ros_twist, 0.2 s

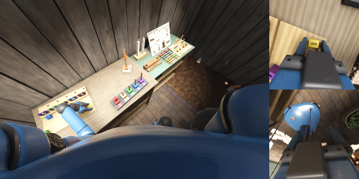R 150 -204 856, 1 0 -100, 0 -100 0, 94. L 405 370 843, 28 -37 -88, -80 -60 -1, 50. Base. Camera 94 -9 1649, 47 -7 -88, -14 -99 0

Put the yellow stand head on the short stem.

right_twist: {linear: {x: 0.000, y: 0.000, z: 0.000}, angular: {x: 0.00, y: 0.00, z: 0.00}}
right_gripper: {position: 0.094}
left_twist: {linear: {x: -0.003, y: 0.000, z: -0.012}, angular: {x: 0.00, y: 0.00, z: 0.00}}
left_gripper: {position: 0.050}
cmd_vel: {linear: {x: 0.000, y: 0.000}, angular: {z: 0.00}}
